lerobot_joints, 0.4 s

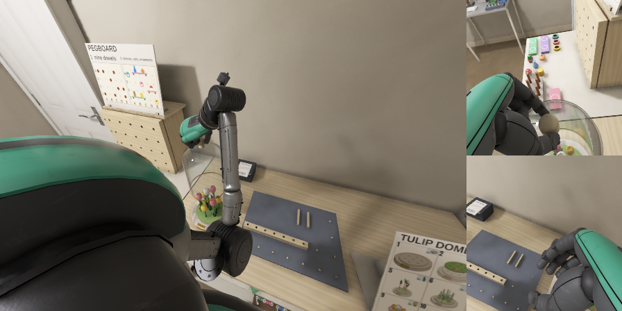R joints 54 65 -34 118 -87 74 -151, 421 -161 480, -18 38 -91, 91 42 -1, 30, tips 15 24 125, 21 69 126, 4 70 125, -12 70 122, -28 72 109. L joints 28 -11 18 133 103 116 -118, 315 431 436, 33 26 -91, 62 -79 0, 12, tips 16 -28 124, 15 -63 126, 7 -45 62, -10 -43 56, -22 -42 51. Torso joints 425. Base. Head 42 38. Camera 67 58 717, 58 53 -62, 67 -74 0
{"right_j1.pos": 53.6, "right_j2.pos": 64.9, "right_j3.pos": -33.7, "right_j4.pos": 118.1, "right_j5.pos": -86.7, "right_j6.pos": 73.6, "right_j7.pos": -150.8, "right_grip.pos": 31, "right_thumb_x.pos": 15.0, "right_thumb_y.pos": 24.1, "right_thumb_z.pos": 124.5, "right_index_x.pos": 21.0, "right_index_y.pos": 69.1, "right_index_z.pos": 125.6, "right_middle_x.pos": 4.0, "right_middle_y.pos": 69.5, "right_middle_z.pos": 125.1, "right_ring_x.pos": -12.4, "right_ring_y.pos": 70.1, "right_ring_z.pos": 121.7, "right_little_x.pos": -27.7, "right_little_y.pos": 71.8, "right_little_z.pos": 109.3, "left_j1.pos": 28.2, "left_j2.pos": -11.4, "left_j3.pos": 17.7, "left_j4.pos": 133.2, "left_j5.pos": 103.1, "left_j6.pos": 115.6, "left_j7.pos": -118.1, "left_grip.pos": 12, "left_thumb_x.pos": 16.2, "left_thumb_y.pos": -27.5, "left_thumb_z.pos": 124.2, "left_index_x.pos": 15.1, "left_index_y.pos": -63.2, "left_index_z.pos": 125.5, "left_middle_x.pos": 6.5, "left_middle_y.pos": -45.1, "left_middle_z.pos": 62.2, "left_ring_x.pos": -10.5, "left_ring_y.pos": -42.9, "left_ring_z.pos": 55.9, "left_little_x.pos": -22.3, "left_little_y.pos": -42.0, "left_little_z.pos": 50.9, "t1.pos": 424.8, "forward.pos": 0.0, "left.pos": 0.0, "turn_left.pos": 0.0, "pan.pos": 42.0, "tilt.pos": 38.1}

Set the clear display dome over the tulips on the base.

{"right_j1.pos": 53.5, "right_j2.pos": 65.0, "right_j3.pos": -33.7, "right_j4.pos": 118.1, "right_j5.pos": -86.7, "right_j6.pos": 73.5, "right_j7.pos": -150.8, "right_grip.pos": 31, "right_thumb_x.pos": 15.1, "right_thumb_y.pos": 24.0, "right_thumb_z.pos": 124.5, "right_index_x.pos": 21.0, "right_index_y.pos": 69.4, "right_index_z.pos": 125.8, "right_middle_x.pos": 4.1, "right_middle_y.pos": 68.9, "right_middle_z.pos": 125.1, "right_ring_x.pos": -12.5, "right_ring_y.pos": 70.0, "right_ring_z.pos": 121.8, "right_little_x.pos": -27.6, "right_little_y.pos": 71.6, "right_little_z.pos": 109.3, "left_j1.pos": 15.2, "left_j2.pos": -9.0, "left_j3.pos": 17.4, "left_j4.pos": 133.5, "left_j5.pos": 113.9, "left_j6.pos": 114.4, "left_j7.pos": -105.9, "left_grip.pos": 0, "left_thumb_x.pos": 19.3, "left_thumb_y.pos": -58.6, "left_thumb_z.pos": 112.2, "left_index_x.pos": 21.1, "left_index_y.pos": -32.5, "left_index_z.pos": 111.6, "left_middle_x.pos": 6.5, "left_middle_y.pos": -45.1, "left_middle_z.pos": 62.1, "left_ring_x.pos": -9.8, "left_ring_y.pos": -43.2, "left_ring_z.pos": 55.7, "left_little_x.pos": -21.7, "left_little_y.pos": -41.6, "left_little_z.pos": 50.9, "t1.pos": 424.8, "forward.pos": -0.1, "left.pos": -0.2, "turn_left.pos": 0.0, "pan.pos": 42.0, "tilt.pos": 38.1}
